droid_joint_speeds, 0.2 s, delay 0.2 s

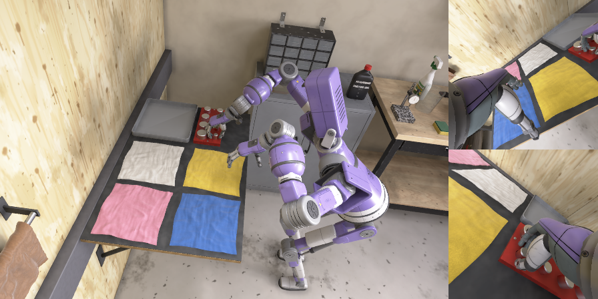R joints -17 138 48 106 78 -50 67, 596 -180 939, 1 0 -100, 100 1 1, 30, tips 15 24 124, 24 69 126, 6 69 125, -10 41 65. L joints 150 50 -75 122 88 -99 71, 455 140 1096, 0 0 -100, -100 0 0, 96, tips 15 12 123, 21 -106 124, 4 -106 125, -13 -107 122. Torso joints 311. Base. Camera 543 1015 1980, 0 -73 -69, -99 -9 9

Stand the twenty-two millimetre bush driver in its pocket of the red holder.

[0.03, -0.01, 0.01, -0.01, 0.05, -0.02, -0.05, 0.68, 0.000, 0.000, 0.000, 0.000, 0.000, 0.000, 0.000, 0.000, 0.000, 0.000, 0.000, 0.000, -0.05, -0.08, -0.03, -0.02, -0.07, 0.05, 0.04, 0.10, 0.000, -0.043, 0.003, 0.000, 0.041, 0.003, 0.000, 0.046, 0.000, 0.000, 0.047, 0.000, 0.000, 0.000, 0.000, 0.00]
